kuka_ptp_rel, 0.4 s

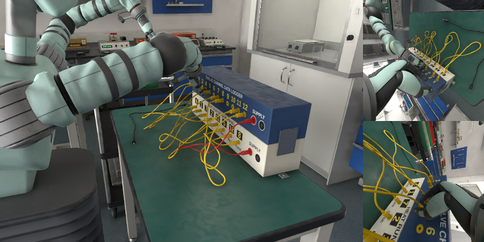R joints 120 19 -96 64 -94 37 157, 619 169 159, 49 -2 -87, 14 99 5, 8, tips 13 25 104, 13 54 105, 6 37 59. L joints 138 104 -100 101 -83 84 75, 506 373 329, 60 26 -75, -3 95 30, 8, tips 13 -25 105, 13 -54 105, 5 -36 63. Torso joints 177. Base. Camera 218 -733 458, 31 87 -39, 94 -34 -1

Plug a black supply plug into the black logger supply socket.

R: PTP_REL {A1 3.59, A2 2.81, A3 0.49, A4 4.11, A5 0.27, A6 2.69, A7 1.14}
R: GRIP(8.7)
L: PTP_REL {A1 -7.14, A2 -3.05, A3 -8.91, A4 -5.89, A5 11.84, A6 -16.14, A7 -3.38}
L: GRIP(8.9)
SET_torso({t1 -1.3})
